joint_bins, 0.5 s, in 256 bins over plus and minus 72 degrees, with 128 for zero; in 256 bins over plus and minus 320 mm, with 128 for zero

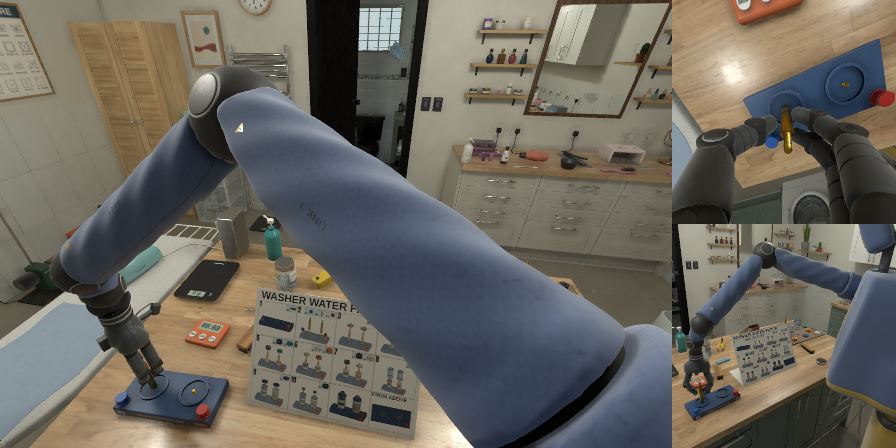R joints 110 -21 -135 79 -41 28 -26, 718 320 105, 0 0 -100, -76 -65 0, 17, tips 0 -21 177, 15 19 178, -15 19 178. Torso joints 822. Base. Camera 145 -22 801, 83 -22 -51, -25 -97 0

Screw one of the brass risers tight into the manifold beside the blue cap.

125 131 134 127 120 124 84 5 128 132 128 128 127 128 128 124 128 128 128 128 128
